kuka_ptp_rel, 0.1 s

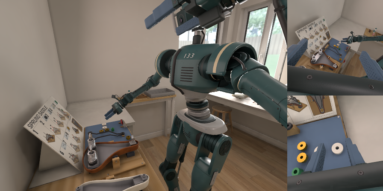R joints -20 59 -10 111 3 -29 -123, 452 -395 64, 83 -2 -56, -2 -100 1, 42. L joints 47 59 14 118 -58 87 -10, 348 245 549, 37 -87 -32, -92 -38 -2, 110. Torso joints 483. Base. Camera 538 553 480, -36 -89 -28, -92 38 -2

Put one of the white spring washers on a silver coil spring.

R: PTP_REL {A1 0.53, A2 -0.33, A3 -0.48, A4 -0.57, A5 -0.11, A6 0.24, A7 -0.18}
